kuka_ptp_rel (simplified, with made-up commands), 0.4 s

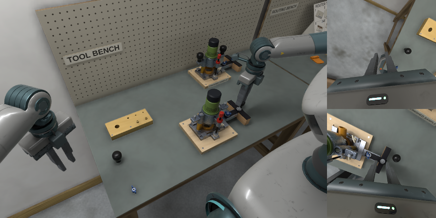R joints 110 65 -112 127 -86 81 44, 477 -339 104, 2 1 -100, 27 -96 -1, 32. L joints 102 71 -91 119 99 -97 -102, 487 405 171, 0 0 -100, 49 -87 0, 26. Torso joints 684. Base. Camera 38 309 761, 61 -34 -71, -49 -87 0

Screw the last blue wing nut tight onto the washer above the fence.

R: PTP_REL {A1 7.57, A2 -6.11, A3 4.93, A4 -0.34, A5 10.89, A6 5.30, A7 -6.69}
